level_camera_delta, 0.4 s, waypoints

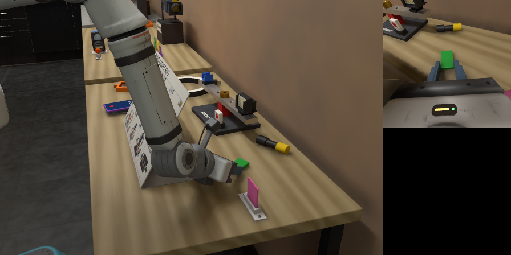R 85 486 768, 58 50 64, 74 0 -67, 33. Base. Camera 1220, -1 44 90, 100 2 0

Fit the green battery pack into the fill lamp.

R500490500500500500467
